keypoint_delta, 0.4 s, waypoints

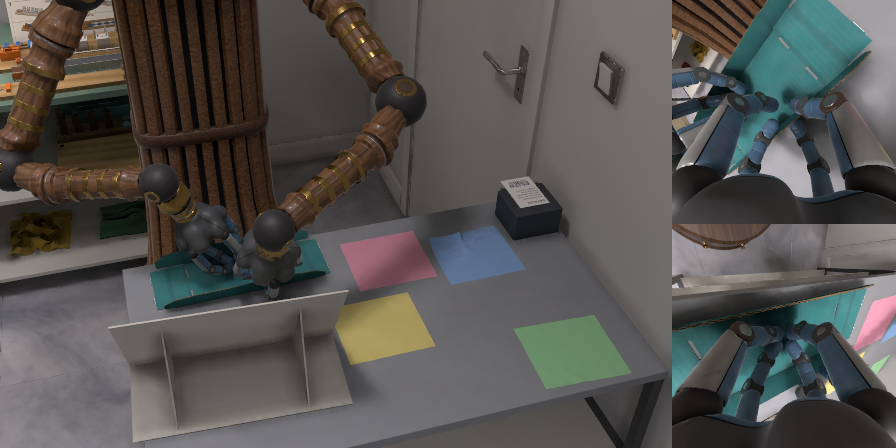R -245 1273 1456, 46 88 13, 78 -33 -53, 11, tips 0 -14 177, 16 0 179, 0 16 179, -15 -1 178. L -163 1247 1389, -14 84 52, 97 0 26, 30, tips 0 24 178, 25 0 178, 0 -25 179, -27 -1 180. Base. Camera 1296, 0 62 78, 100 1 0

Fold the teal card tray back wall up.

R501518497479508511517493486t500476510i500499500m500500500r456503512 L498510507489484521498484523t500500500i501500500m500500500r504501499 B500500500
